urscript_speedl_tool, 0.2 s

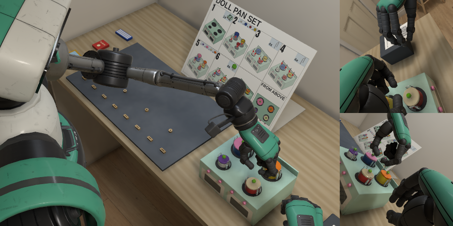R 273 892 536, 4 86 50, 7 -50 86, 12, tips 15 33 124, 21 60 125, 4 61 125, -12 61 122, -28 63 109. L 216 879 659, 1 100 -1, -79 1 61, 4, tips 18 -33 106, 18 -61 108, 6 -44 75, -10 -41 66, -22 -39 60. Base. Camera 1029, 0 71 70, 100 0 0

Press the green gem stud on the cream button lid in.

speedl(in_tool([0.000, 0.000, 0.000, 0.00, 0.00, 0.00]), a=5) # right
rq_move(223) # right
set_thumb([0.000, 0.000, 0.000]) # right
set_index([0.000, 0.000, 0.000]) # right
set_middle([0.000, 0.000, 0.000]) # right
set_ring([0.000, 0.000, 0.000]) # right
set_little([0.000, 0.000, 0.000]) # right
speedl(in_tool([-0.001, 0.000, -0.002, 0.00, 0.00, 0.31]), a=5) # left
rq_move(243) # left
set_thumb([0.000, 0.000, 0.000]) # left
set_index([0.000, 0.000, 0.000]) # left
set_middle([0.000, 0.000, 0.000]) # left
set_ring([0.000, 0.000, 0.000]) # left
set_little([0.000, 0.000, 0.000]) # left
set_base([0.000, 0.000, 0.00])
